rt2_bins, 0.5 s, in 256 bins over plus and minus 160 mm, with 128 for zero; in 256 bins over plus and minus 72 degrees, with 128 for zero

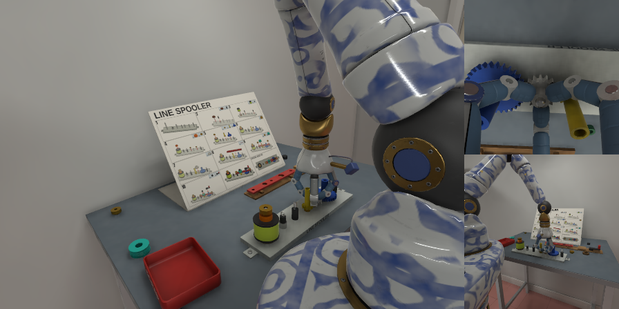R 219 -318 827, 0 -2 -100, 78 63 -1, 13, tips 0 -15 132, 13 6 131, -12 6 132. Base. Camera 131 288 1185, 43 -83 -35, -90 -43 -8

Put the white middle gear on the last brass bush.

0 128 128 130 128 128 128 227 128 123 130 136 133 132 121 133 132 128 128 128
